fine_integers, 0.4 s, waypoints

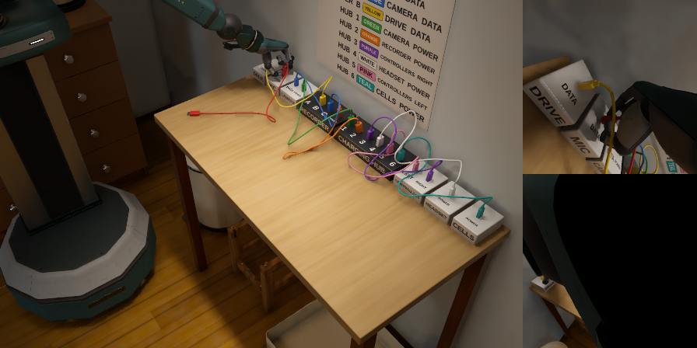R 381 721 47, 42 14 -90, -4 99 13, 2, tips 15 34 106, 18 57 110, 6 45 62. Base. Camera 1484 -60 897, -62 38 -68, 56 83 -5
38098,72075,4691,-156,27017,1950,183,1527,3439,10602,1813,5703,10992,618,4540,6162,0,0,0

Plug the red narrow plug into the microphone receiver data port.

37894,71754,3180,-195,27069,1806,0,1959,4912,9818,2214,4024,9839,650,4472,6269,2,0,-4
